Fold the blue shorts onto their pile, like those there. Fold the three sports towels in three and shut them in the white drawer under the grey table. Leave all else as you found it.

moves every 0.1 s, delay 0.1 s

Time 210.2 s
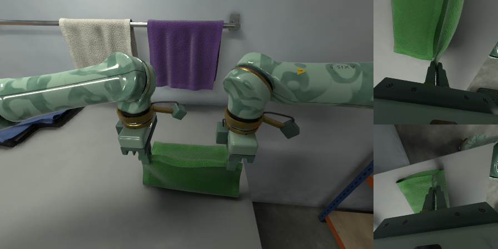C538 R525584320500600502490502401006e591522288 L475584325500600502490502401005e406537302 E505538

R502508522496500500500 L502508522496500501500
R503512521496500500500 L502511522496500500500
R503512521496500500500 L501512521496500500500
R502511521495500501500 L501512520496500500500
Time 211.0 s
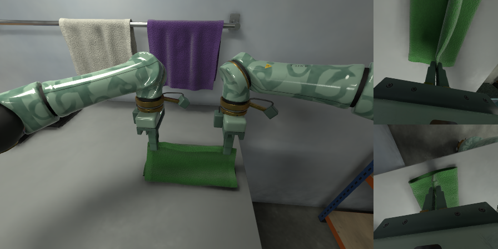C538 R527591337499599489490489401006e579528294 L477591342499599489490489401005e419543307 E505538

R502515514496500500500 L501516515495500500500
R501515515496500501500 L501515515495500501500
R501515514496500501500 L501514513496500501500
R501509508 L500509508
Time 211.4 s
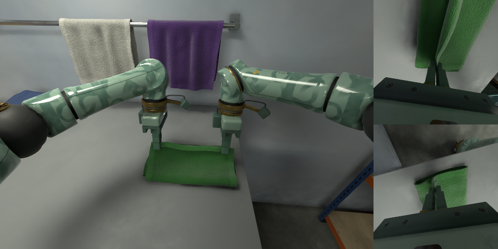C538 R527597343498598483490482402006e571533296 L478597349499598482490482402005e427546308 E505538

hold
R501499500 L500499499500500500500
R501499500 L500499499
hold
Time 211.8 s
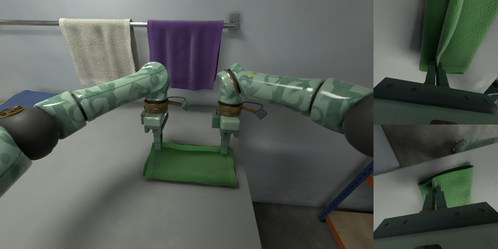C537 R527600347497598480491479403006e568535297 L478600352498598480490480403005e430548308 E505538

hold
hold
R500499499500500500534 L500499499500500500535
R500498498 L500499498
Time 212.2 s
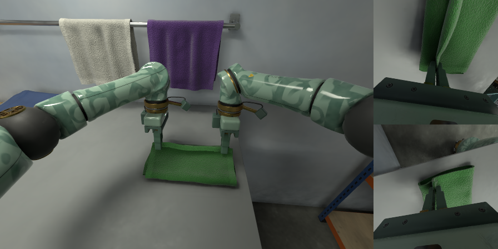C538 R527601347497598480490480403006e568535297 L478601352498598480490480403005e430548308 E505538

L500498498
R500498499 L500498499
R500499505503500499500 L500498505502500500500
R501499511506500499500 L501499512505500500500
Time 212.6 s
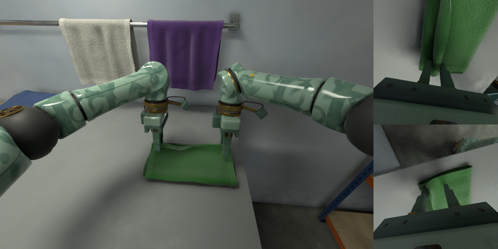C538 R528600347497598480490480403040e568535297 L478600352498598480490480403036e430547308 E505538

R502499515507500499500 L502499515507500500500
R502498516507500499500 L502499515508500499500
R501499515507500499500 L501499515508500499500
R501499515508500500500 L500499516508500499500
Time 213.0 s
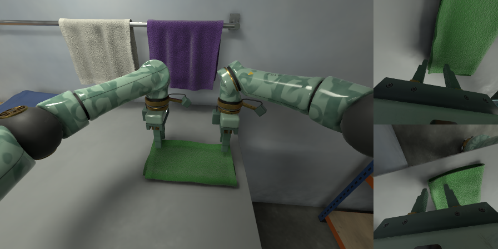C538 R528600353499599489490489401040e566535297 L478600358499599490490489401040e431548308 E505538

R502499516508500500500 L501499516508500500500
R502497515508500499500 L502497514508500500500
R503487508509500499500 L499486509509500499500
R504475502511500499500 L495475503511500498500
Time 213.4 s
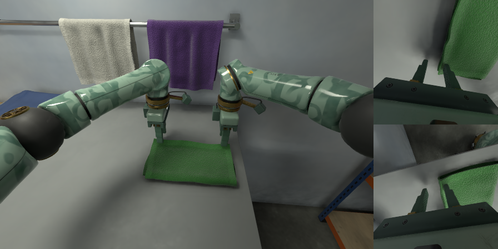C538 R529599359500600501490500401040e566535297 L479599364500600500490500400040e432548308 E505538

R506467499512500499500 L494468500512500499500
R506469498511500499500 L495469499511500499500
R504481499507500499500 L497481500507500499500
hold
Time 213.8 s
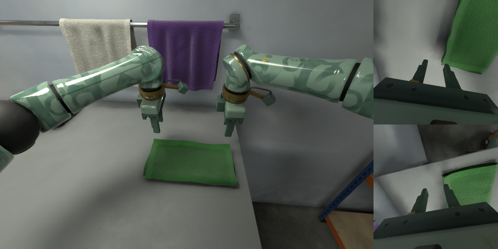C537 R531587359501599517490517402040e576527295 L477587365502599516490516402040e423544308 E505538

L499499500
hold
hold
hold
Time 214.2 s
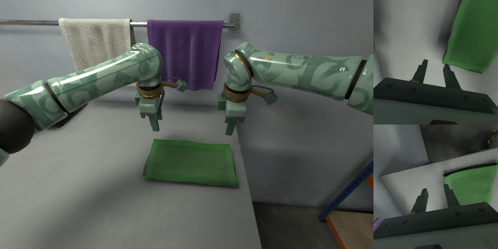C538 R531587359502598517490517402040e577526294 L476587365502599517490517402040e422543307 E505538

R504497502504494498500 L500497502501498496500
R508494505507487495500 L500495504502496493500
R510492506509484493500 L499493505502495491500
R509492506509485493500 L499493505502495490500
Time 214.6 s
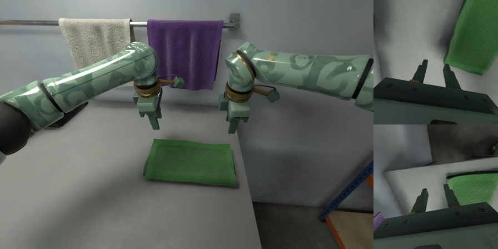C538 R533585361504597524502524403040e579525294 L476586366507598519495519402040e420544307 E505538

R509493506509485493500 L499493506502495490500
R509493506509485493500 L499494506502495491500
R509492506509485493500 L499493506502495491500
R509492506509484493500e511492494 L499493505502494490500
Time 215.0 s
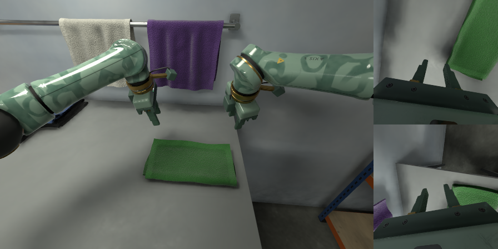C538 R537583363507592538526535410040e583523292 L476583369519596522505522402040e416545306 E505538

R508492506509484493500 L499493505502495490500e491508496
R508492506509485493500 L499493505502495491500
R508494506509485493500 L499493506502495491500
R508492506509485493500 L499493506502495490500
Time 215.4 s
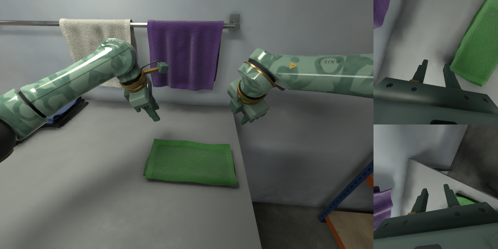C538 R541580366506586551549542424040e588520289 L476580371530592526516523404040e412548304 E505538

R508491506509485493500 L499493506502495490500
R508491506509485493500 L499492506502495491500
R508493506509485493500 L499492506502495491500
R507493505509485494500 L499493506502495491500
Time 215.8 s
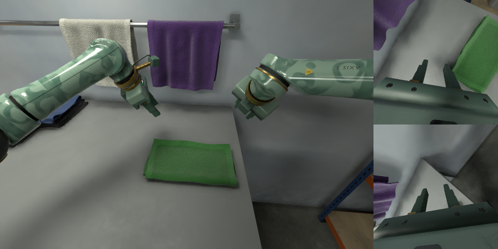C538 R544577369502578562568545442040e594520286 L475577374540586531526522406040e409550303 E505538

R507492505509484494500 L498493505502495490500
R507492505509484493500 L498492505502495490500
R507493505509485493500 L498492506502494490500
R507492505509485493500 L499492506502494491500
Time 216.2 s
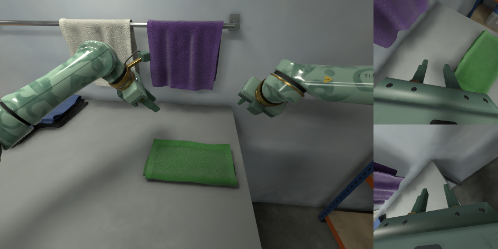C538 R547574372494569572583543466040e601521283 L474574377549579537536520409040e406552301 E505538

R507492505509485493500e513502491 L499493506502495491500
R507492505509485494500e512500491 L499492506503495491500
R507492504509485494500e513502490 L498491506503495490500
R507492504509485493500 L498492506502495490500
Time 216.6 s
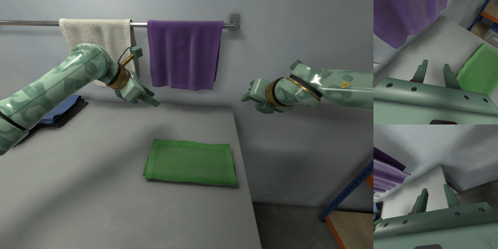C537 R550571374483561578592538490040e606521279 L474571379556571543545517413040e403554299 E505538

R506491504509484493500 L498491506502495491500
R506493504509484493500 L498493505502495491500
R507493505509485494500 L498492506502495491500
R507493504509485494500 L498492506502495490500
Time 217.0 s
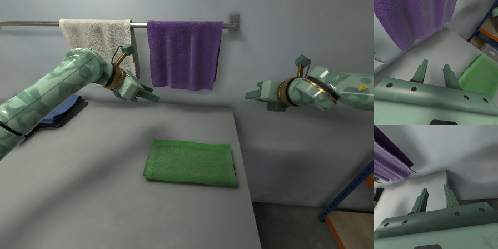C538 R552568376473554580595529512040e610523276 L473569382561563548553513416040e401557298 E505538

R506492503509484493500 L498492506502495490500
R506492503509484493500 L498491506502495491500
R505492503509485494500e500493498 L498492506502495491500
R506493503508487494500 L498493505502495492500
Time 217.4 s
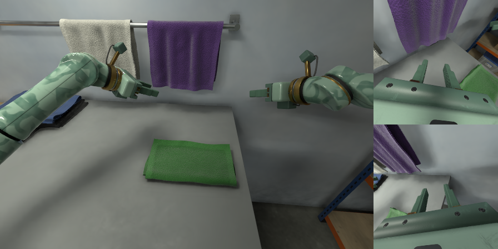C538 R555565378458546578591515539040e612521273 L472565385566552555561507421040e400560296 E505538

R506493503508487494500 L497493505502495492500
R506493502508486493500 L497492506502495491500
R505495501507488495500 L498494504502497493500
L499497501
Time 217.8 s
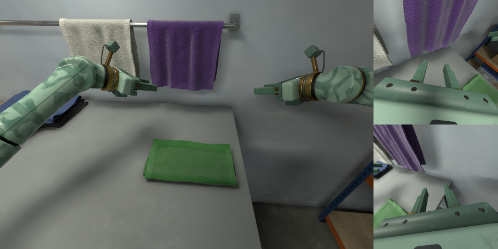C538 R558562379448542574582502556040e615530272 L471562388567542561567501426040e399562295 E505538

hold
hold
hold
hold
hold
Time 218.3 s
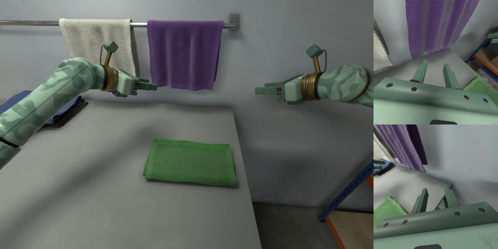C538 R558562379446541574581500559040e616534272 L471562388568541561567500426040e399563295 E505538

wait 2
B500501500
B500506500
R499499499 B500514500
B500525500
B501535500
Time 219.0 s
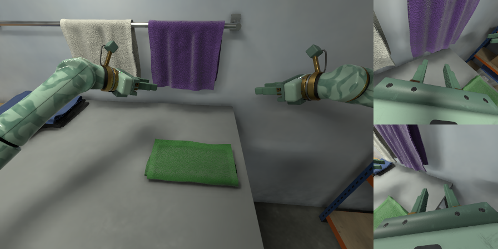C537 R558562379446540574581501559040e614534272 L471562388568541561567501426040e397563295 E505538

B501543500
B501551500
B501558500
B501563499
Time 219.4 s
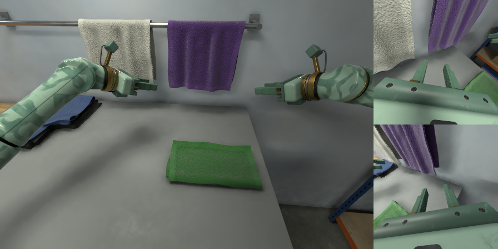C538 R558562379446540574581501559040e616534272 L471562388568541561567500426040e398563295 E505538

B501567500
B501568500
B502569500
B502570499
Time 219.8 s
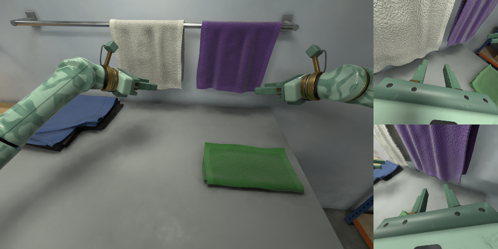C538 R558562379446541574581500559040e616534272 L471562388568541561567500426040e399563295 E505538

B501567500
B501562500
B501558500
B501550500
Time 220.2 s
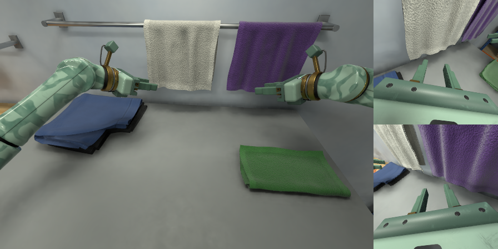C538 R558562379446541574581500559040e616534272 L471562388568541561567500426040e399563295 E505538

B500543500
B500534500
B500525500
B501514500
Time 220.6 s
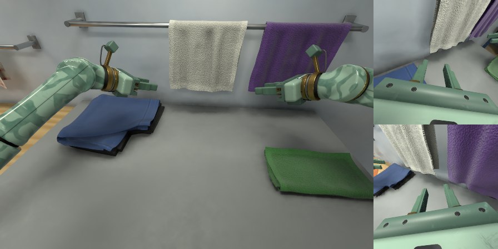C538 R558562379446541574581500559040e616534272 L471562388568541561567500426040e399563295 E505538

hold
hold
hold
R499499499
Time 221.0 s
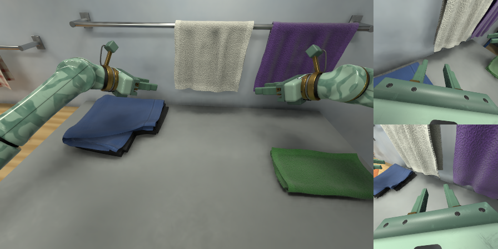C538 R558562379446541574581500559040e616534272 L471562388568541561567500426040e399563295 E505538

hold
hold
hold
hold
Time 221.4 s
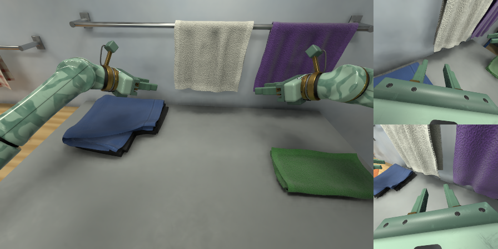C538 R558562379446541574581500559040e616534272 L471562388568541561567500426040e399563295 E505538

R495503508 L507503507
R491507517 L514507514
R489510521 L518511519
R490510521 L517510519
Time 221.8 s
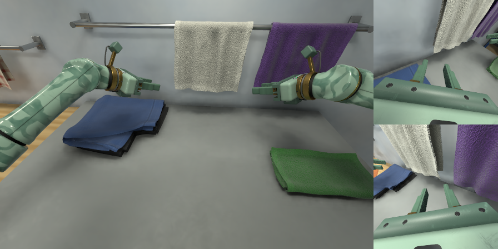C537 R556564383446541573581500559040e613535275 L474563391568541561567500426040e402563297 E505538

R490508520 L516509517500499500500
R489508520500500499500 L516508517
R490507517 L514507515
R492505513 L510505511
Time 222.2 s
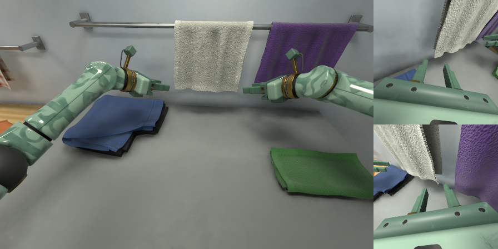C537 R552568392446541573580500560040e605540283 L481568399568541561567500426040e413563301 E505538

R493504510501500500500 L508504509
R492504510 L507504509
R492505510 L507504509
R493504510 L507504508
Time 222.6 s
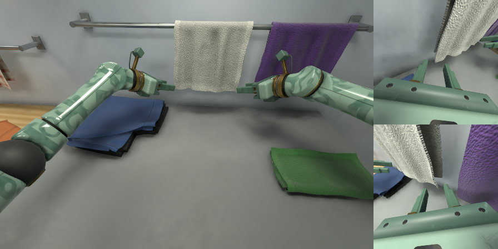C537 R548570397445541573580500560040e598543287 L485570403568541561567500426040e420562304 E505538

R495501505 L505502505
R498500501
hold
hold
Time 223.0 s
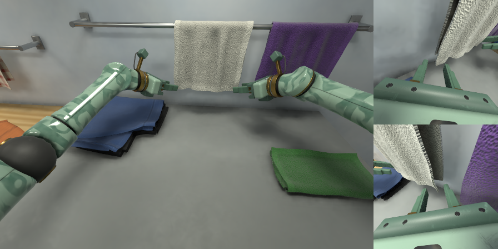C538 R546572399446541573580500560040e594544289 L487572406567541561567500426040e424561305 E505538

R497500501 L504500500
R494500503 L508500501
R492500504 L510500501
R494500504 L509500501
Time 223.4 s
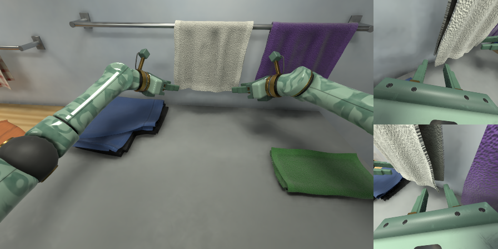C538 R545572400446541573580500560040e593545290 L489572406567541562567500426040e426561305 E505538

R494500504 L509500502
R493499504 L510500502
R493499504 L510500502
R493498503 L508500502
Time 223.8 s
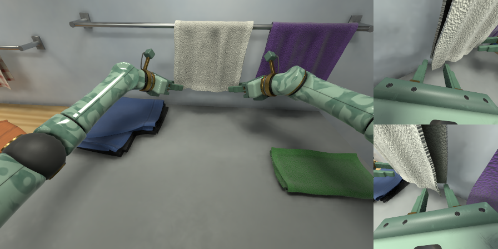C538 R542572402446541573580500560040e589545291 L493572407567541562567500426040e430560306 E505538

L505499501
hold
R500499500
hold
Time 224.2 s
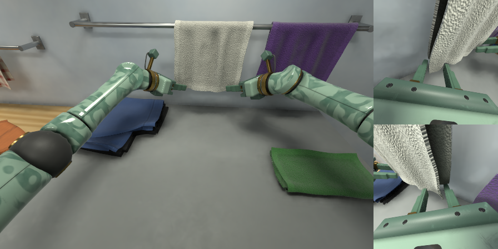C538 R541572403446541573580500560040e587545292 L495572408567541562567500426040e432559306 E505538

L500499500
hold
hold
hold
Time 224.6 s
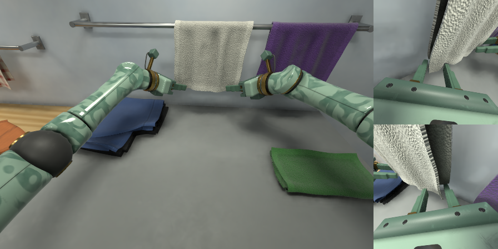C538 R541572403446541573580500560040e587545292 L495572408567541562568500426040e432559306 E505538

hold
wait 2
R500498499
hold
hold
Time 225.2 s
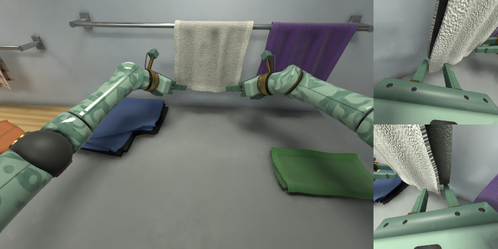C538 R541572403446541573580500560040e587545292 L495572408567541562568500426040e432559306 E505538

hold
R500499499500500500460 L500499499500500500490
L500499499500500500490
L500499499500500500490
L500499499500500500490
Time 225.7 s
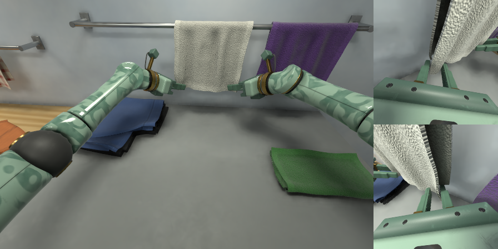C538 R541572403446541573580500560008e587545292 L495572408567541562568500426030e432559306 E505538

L500499499500500500490
L499499499500500500490
L499499500501500500491
L500499500501500500495
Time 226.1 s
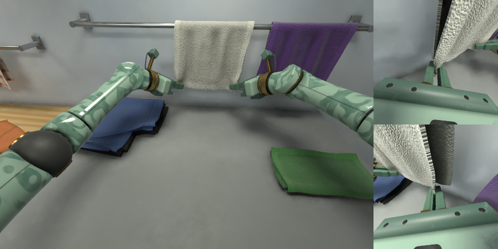C538 R541572403446541573580500560003e587545292 L495572408567541562568500426010e432559306 E505538

L500500499500500500495
hold
L500499499
hold
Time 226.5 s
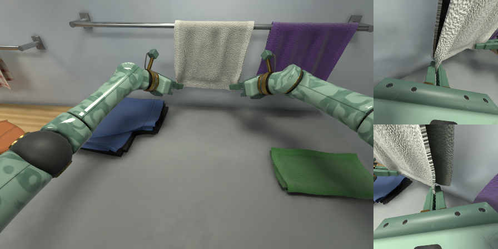C538 R541572403446541573580500560003e587545292 L495572408567541562567500426005e432559306 E505538

L500499499500500500490
hold
hold
L500499500
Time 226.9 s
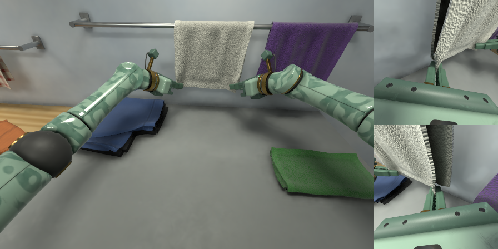C538 R541572403446541573580500560003e587545292 L495572408567541562567500426004e432559306 E505538

hold
hold
hold
hold
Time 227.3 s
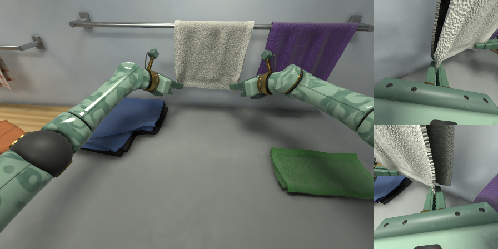C538 R541572403446541573580500560003e587545292 L495572408567541562567500426004e432559306 E505538

hold
hold
R499497488498500500500 L498496488498500500500
R499494476495500501500 L496493476495500500500
R500492469494500501500 L495492469494500500500
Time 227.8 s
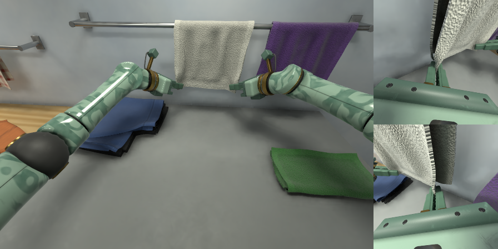C538 R540571400446542573580501559003e589544291 L494572405567542561568499426004e430560306 E505538

R499493469493500501500 L496493469493500501500
R499495469493500501500 L495494470493500501500e472498494
R500495471493500500500 L495494472493500500500
R500495481495500500500 L496496481
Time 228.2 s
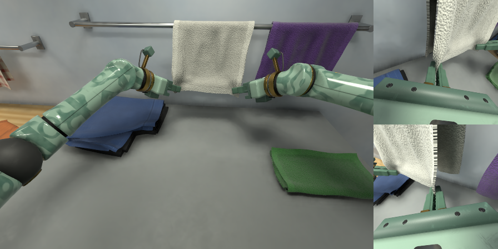C538 R540569390445547569581507559003e600535286 L493569394567547558568493427004e418561303 E505538

hold
R501500499 L499500499
hold
hold
